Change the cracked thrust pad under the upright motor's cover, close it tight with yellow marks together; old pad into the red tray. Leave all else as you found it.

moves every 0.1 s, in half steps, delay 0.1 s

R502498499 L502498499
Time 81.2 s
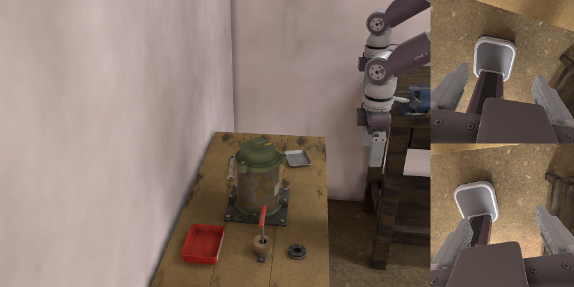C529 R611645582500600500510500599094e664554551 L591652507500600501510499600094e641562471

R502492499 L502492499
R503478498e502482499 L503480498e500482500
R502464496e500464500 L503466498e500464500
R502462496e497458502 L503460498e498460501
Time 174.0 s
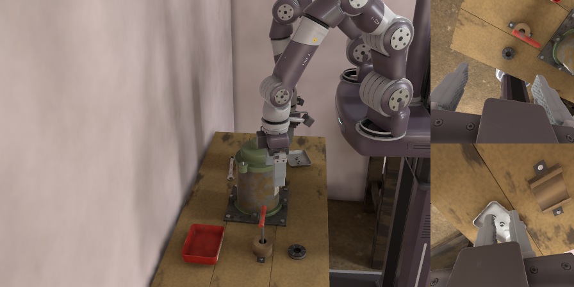C529 R553714639500600500418499557022e554589641 L530664507500600500489500599094e572553521

R449428444500540500500e529438441 Le500498500
R449428444500524498500e534442447
R449428440500528498500e526450454
R446432436498548500500
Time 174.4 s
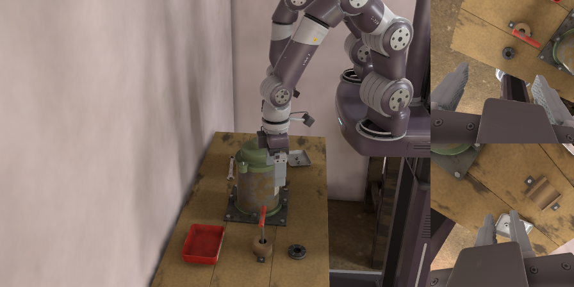C529 R541698627500600501436499577022e560575628 L530664507500600500489500599094e572553521

R442438435498564500500
R438446431498572500500
R438458431498570500500
R440472433500566500500
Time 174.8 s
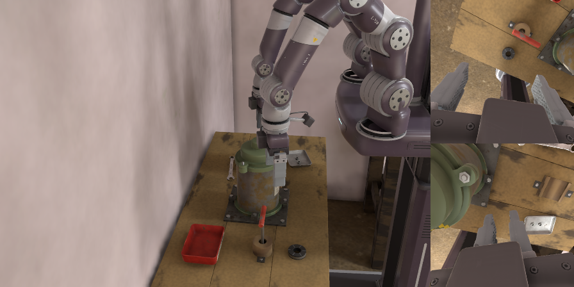C529 R528685612500600500480500598022e563568619 L530664507500600500489500599094e572553521

R449486442500554500500
R462494457498538500500
R478496474498524502500
R493498491
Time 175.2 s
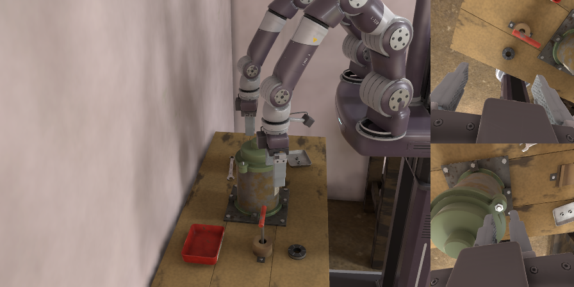C529 R518682601500600500516500599022e560570612 L530664507500600500489500599094e572553521

hold
hold
hold
hold
R500514502500500500496
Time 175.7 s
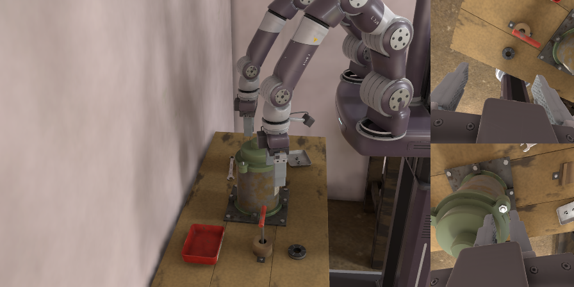C529 R518682600500600500518500598022e560570611 L530664507500600500489500599094e572553521

R500530504
R502530504
R502522502
R502522502
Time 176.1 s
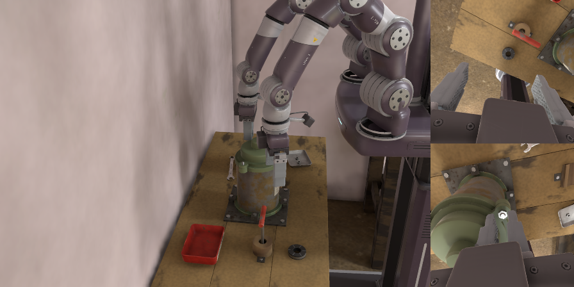C529 R517687600500600500518500598018e558574611 L530664507500600500489500599094e572553521

R502518502
hold
hold
R502498500
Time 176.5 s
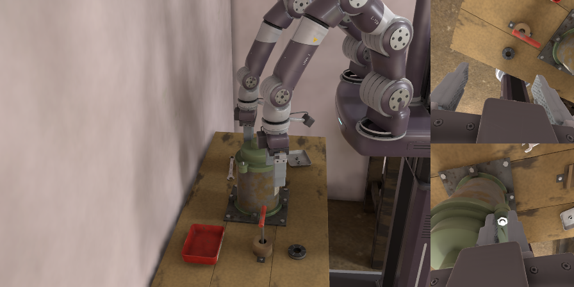C529 R517691600500600500518500598018e556576610 L530664507500600500489500599094e572553521

hold
R502498502500496500482
R502498502500476500500
R502498500500452500500
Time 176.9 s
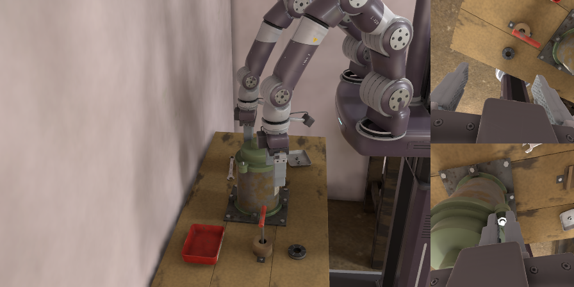C529 R517691600500600500514500599012e556576610 L530664507500600500489500599094e572553521

R502498500500428500500
R502498500498412500500
R502498500498406500500
R502498500500404500500
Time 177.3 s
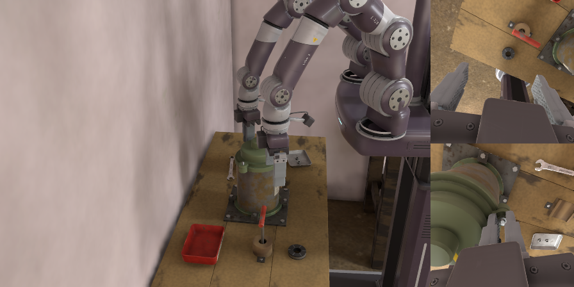C529 R517691600500600500458500591012e556576610 L530664507500600500489500599094e572553521

R502498500500402500500
R502498500500402500500
R502498500500404500500
R502498500500404500500
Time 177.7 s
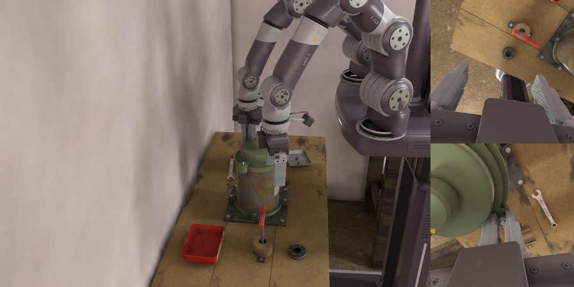C529 R517691600500600500408500538012e556576610 L530664507500600500489500599094e572553521

R504498500500404500500
R504498500498402500500
R504498500498402498500
R504498500500402498500
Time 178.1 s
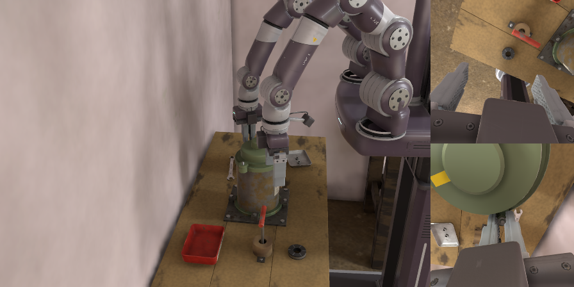C529 R517691600500600500406500465012e556576611 L530664507500600500489500599094e572553521

R504498500500404500500
R504500500498410500500
R504500500498444500500
hold
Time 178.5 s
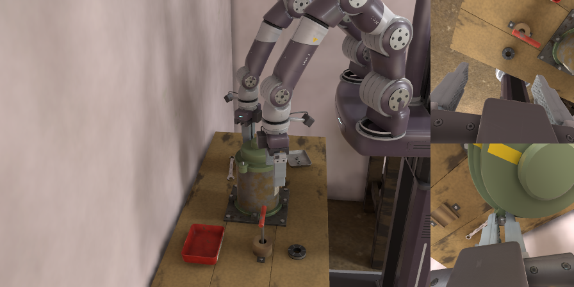C529 R517691600500600500449500414012e556576611 L530664507500600500489500599094e572553521

R504500500500498500500
hold
hold
R504500500500524500510
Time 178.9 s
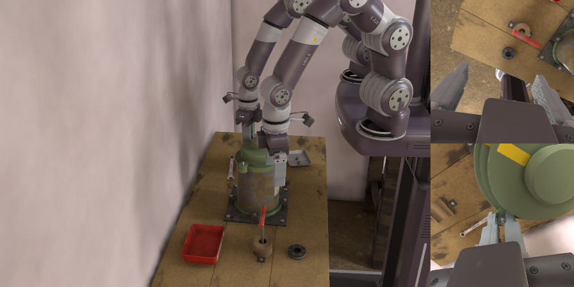C529 R517691600500600500452500412012e556576611 L530664507500600500489500599094e572553521

R504500500500552500506
R504500500500580500500
R502498502500600500500
R502498502500608500500
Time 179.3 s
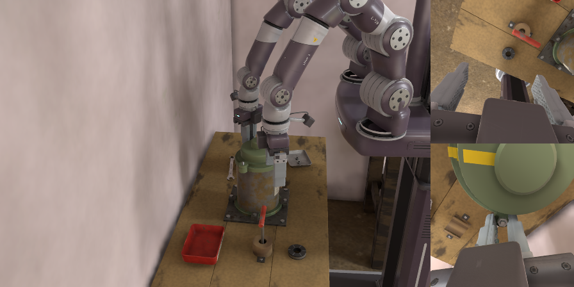C529 R517691600500600500418500443018e556576610 L530664507500600500489500599094e572553521

R502498502500608500500
R502498502500610500500
R502498502500610500500
R502498502500610500500
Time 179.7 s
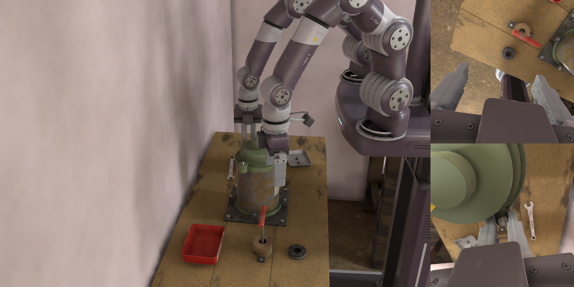C529 R517691600500600500402500522018e556576611 L530664507500600500489500599094e572553521

R502498502500608500500
R502500500500610500500
R502500500500610500500
R502498502500610500500
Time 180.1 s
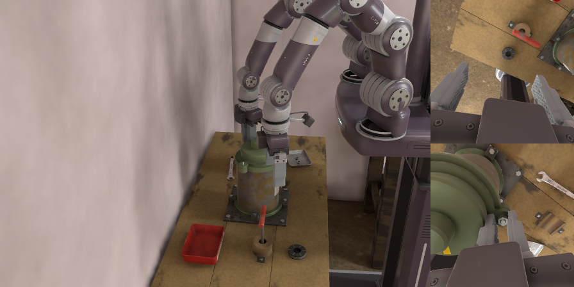C529 R517691600500600500451500587018e556576611 L530664507500600500489500599094e572553521

R502498502500610500500
R502498502500610500500
R502498502500608500500
R502498500500610500500
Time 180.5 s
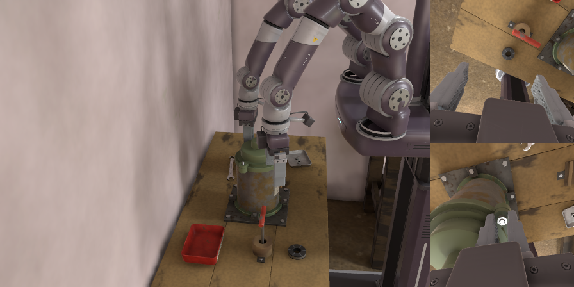C529 R517691600500600500532500595018e556576611 L530664507500600500489500599094e572553521

R502498500500608500500
R502498502500608500500
R502498502500610500500
R502500502500610500500
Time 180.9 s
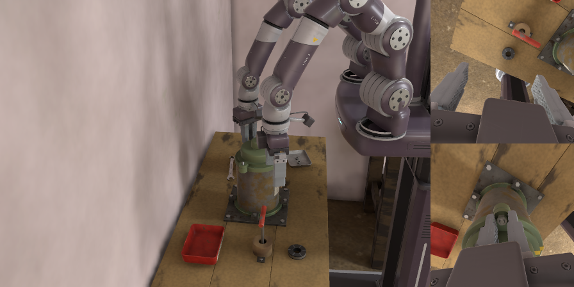C529 R517691600500600500592500540018e556576611 L530664507500600500489500599094e572553521

R502500502502610500500
R502498502502608500500
R502498500500610502500
R502498500500610502500
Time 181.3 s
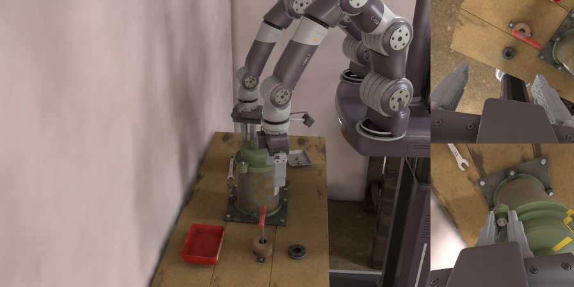C529 R517691600500600500591500458018e556577611 L530664507500600500489500599094e572553521

R502498500500602500500
R502498502500564500500
hold
hold
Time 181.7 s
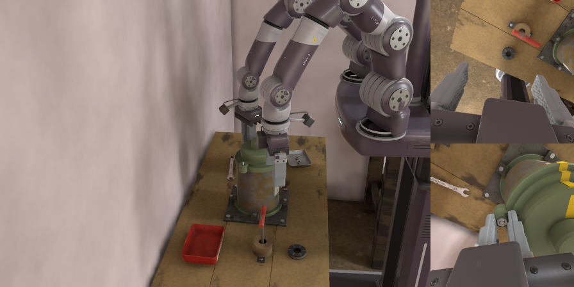C529 R518691600500600500552500414018e556576611 L530664507500600500489500599094e572553521

hold
R502498500500476500482
R502498500500450500500
R500498502500426500500
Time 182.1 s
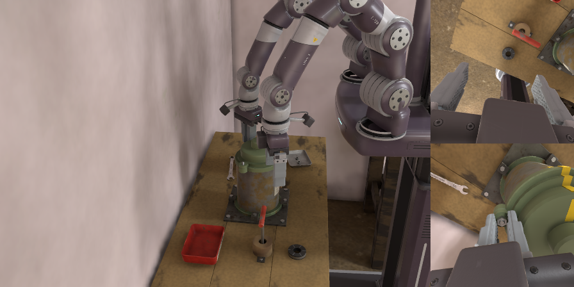C529 R517691600500600500562500422013e556576611 L530664507500600500489500599094e572553521

R502498500498406500500
R502498500498398500500
R502498500500396500500
R504498500500396500500
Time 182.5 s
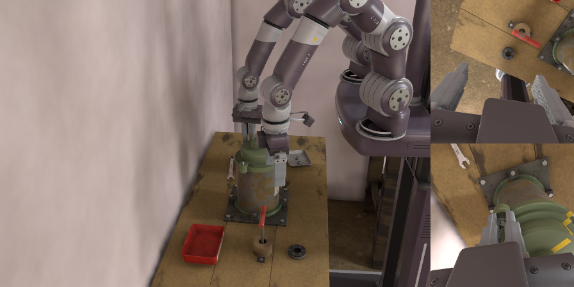C529 R517691600500600500598500481012e556576611 L530664507500600500489500599094e572553521

R504498500498396500500
R504498500498396498500
R504498500500396498500
R504498500500396500500
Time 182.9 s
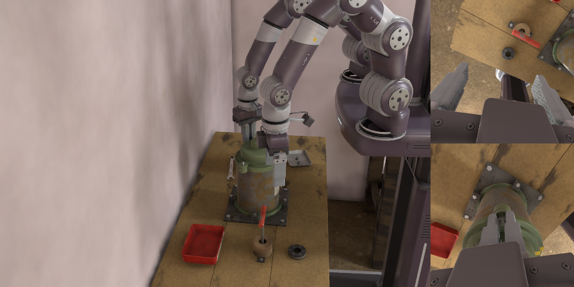C529 R517691600500600500582500557012e556576611 L530664507500600500489500599094e572553521

R504498500498396500500
R504498500498398500500
R504498500500396500500
R504498500500396498500
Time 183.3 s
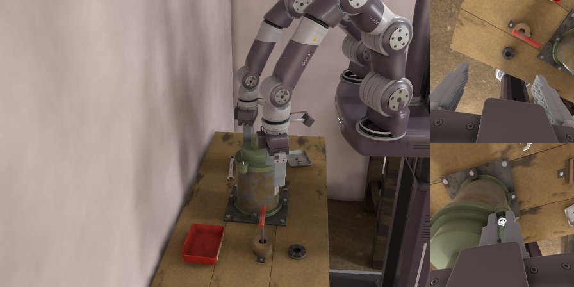C529 R517691600500600500517500599012e557576611 L530664507500600500489500599094e572553521

R504498500500396498500
R504498500500396500500
R504498500500396500500
R504498500500396500500
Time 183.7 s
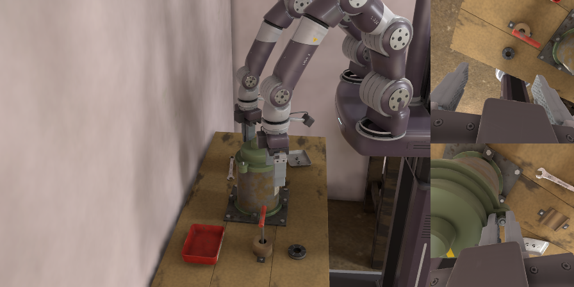C529 R517691600500600500441500581012e557576611 L530664507500600500489500599094e572553521

R504498500498394500500
R504498500498394500500
R504498502500396500500
R504498502500398500500
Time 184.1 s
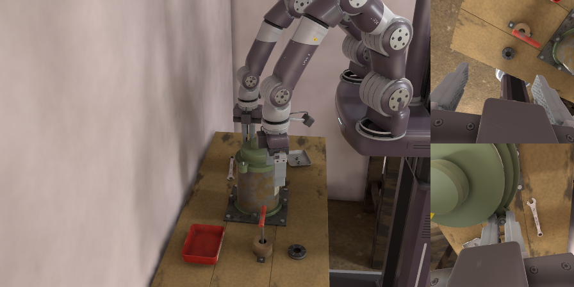C529 R517691600500600500401500513012e557576611 L530664507500600500489500599094e572553521

R502498502500398500500
R502498500500394500500
R502498500500396500500
R502498500500398500500
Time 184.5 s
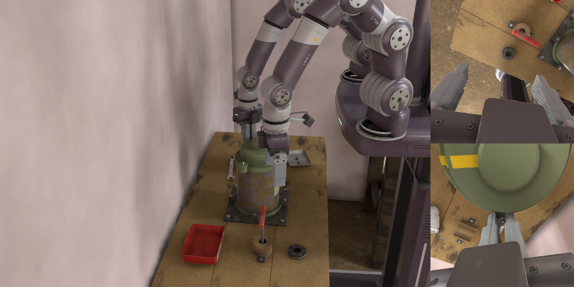C529 R517691600500600500421500439012e557576611 L530664507500600500489500599094e572553521

R502498500500396500500
R502498500500396500500
R502498500498402500500
R502498500498440498500
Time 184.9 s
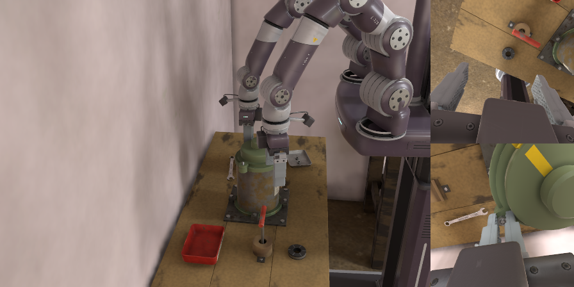C529 R517691600500600500488500401012e557576610 L530664507500600500489500599094e572553521

R502498500500480500500
hold
hold
R502498500500524500510
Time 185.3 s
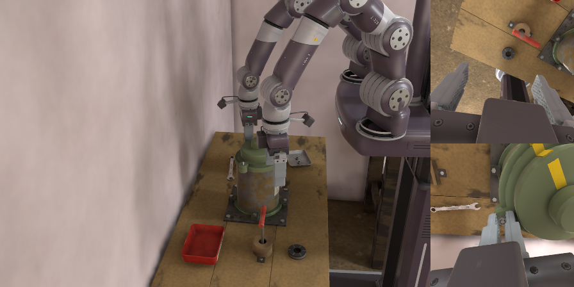C529 R517691600500600500505500400012e557576611 L530664507500600500489500599094e572553521

R502498500500550500506
R502498500500578500500
R502500500500600500500
R502500502500608500500
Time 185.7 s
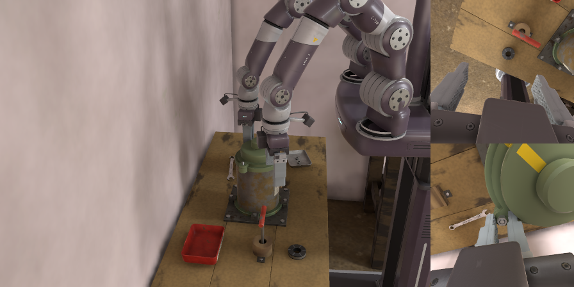C529 R517690600500600500461500408018e557576611 L530664507500600500489500599094e572553521

R502498502500610500500
R502498502500610500500
R504498502502608500500
R502498502502610500500
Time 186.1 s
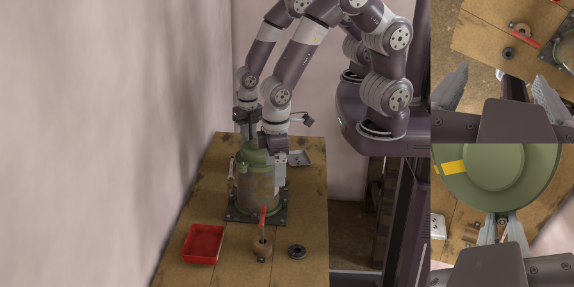C529 R517691600500600500405500468018e557576611 L530664507500600500489500599094e572553521

R502498502500608500500
R502500502500610500500
R502500502500610500500
R502498500500608500500
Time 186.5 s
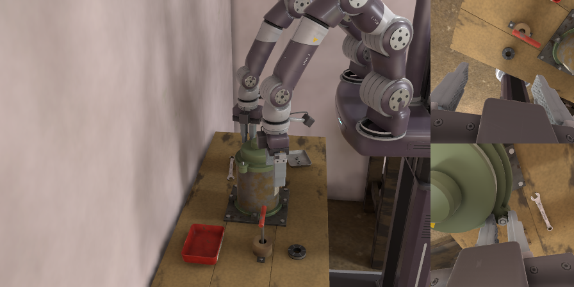C529 R517691600500600500413500549018e557576611 L530664507500600500489500599094e572553521

R502498500502608500500
R502498502502610500500
R502498502500610502500
R502498502500610502500
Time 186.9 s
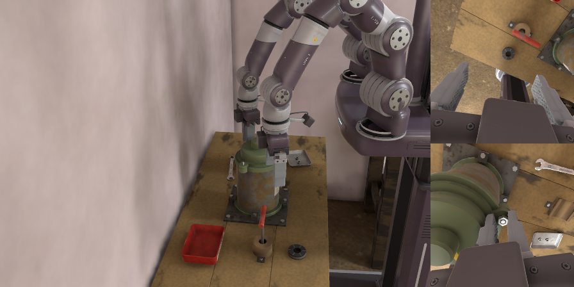C529 R517691600500600500477500597018e557577611 L530664507500600500489500599094e572553521

R502498502500610500500
R502498502500608500500
R502498500500610500500
R502500500500608500500
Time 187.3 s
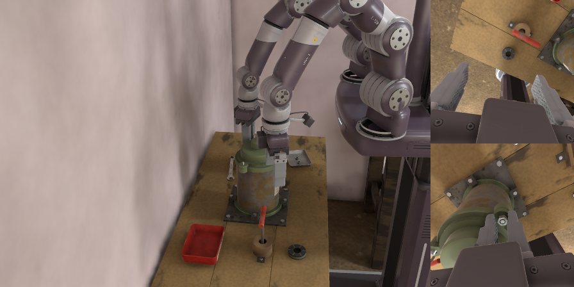C529 R517690600500600500557500582018e557576611 L530664507500600500489500599094e572553521

R502500502500610500500
R502498502500608500500
R502498502500610502500
R502498502502610502500
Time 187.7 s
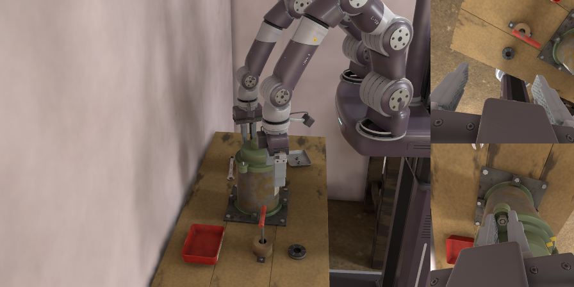C529 R517691600500600500599500513018e556577611 L530664507500600500489500599094e572553521

R504498502500602500500
R502498500500562500500
R502498500500522500500
hold
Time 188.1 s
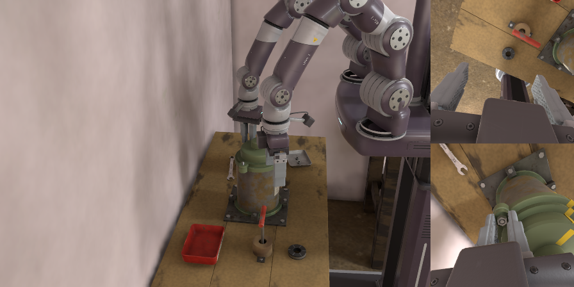C529 R517691600500600500589500455018e557576611 L530664507500600500489500599094e572553521

R502498502
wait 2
R502498502500476500482
R502500502500450500500
R502500502500426500500
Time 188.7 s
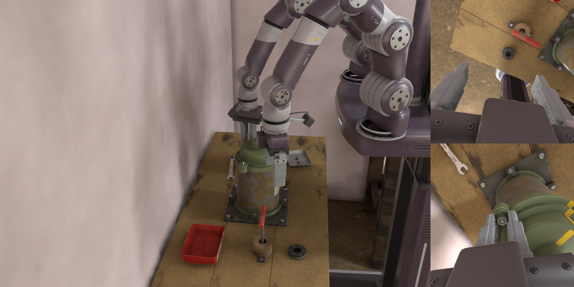C529 R517690600500600500592500461017e557576611 L530664507500600500489500599094e572553521

R502500502498408500500
R502500502498402500500
R502498502500402500500
R502498502500400500500
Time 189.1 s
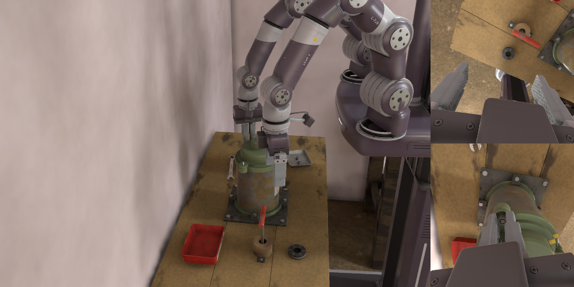C529 R517690600500600500597500525012e557576611 L530664507500600500489500599094e572553521

R502498502500398500500
R502498502500398500500
R502500500500400500500
R502500500500400500500
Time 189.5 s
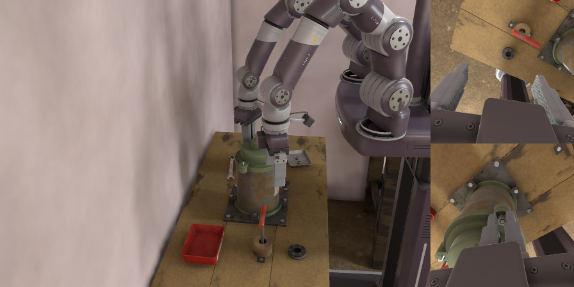C529 R517690600500600500551500586012e557576611 L530664507500600500489500599094e572553521

R502500500498398500500
R502498500498398500500
R502498500500400500500
R502498500500400500500
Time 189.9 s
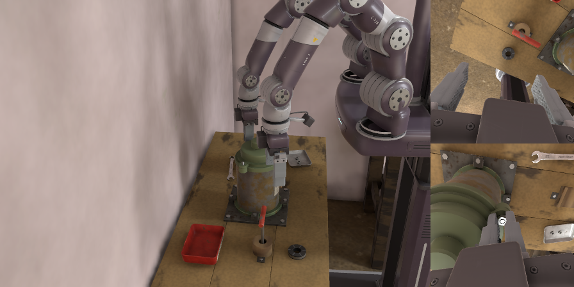C529 R517690600500600500477500597012e557576611 L530664507500600500489500599094e572553521

R502498500500400500500
R502498500500400500500
R502500500500398500500
R502500500500398500500
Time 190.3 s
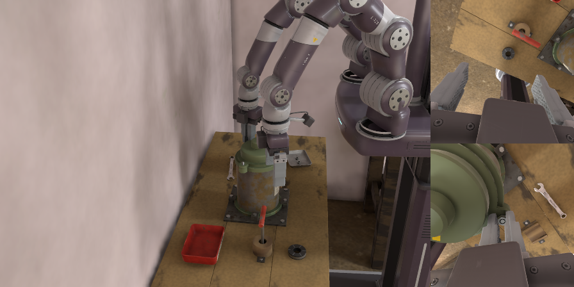C529 R517690600500600500416500554012e557576611 L530664507500600500489500599094e572553521

R502498500500400500500
R502498500498400500500
R504498500498400500500
R504498500500400500500
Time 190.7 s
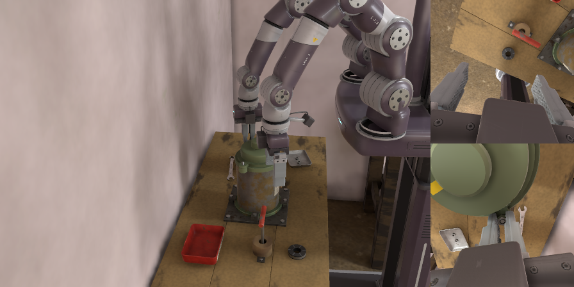C529 R517690600500600500402500479012e557576611 L530664507500600500489500599094e572553521

R504498500500398500500
R504498500500398500500
R504500500500400500500
R504500500500398498500
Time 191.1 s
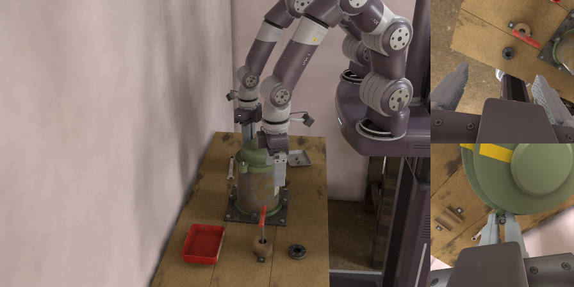C529 R517690600500600500444500417012e557576611 L530664507500600500489500599094e572553521

R504498502500406498500
R504500502498442500500
hold
hold
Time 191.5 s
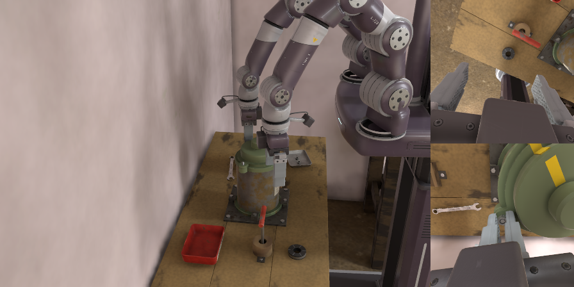C529 R517690600500600500504500400012e557576611 L530664507500600500489500599094e572553521

hold
R504500502500524500510
R504500502500550500506
R502498500500578500500
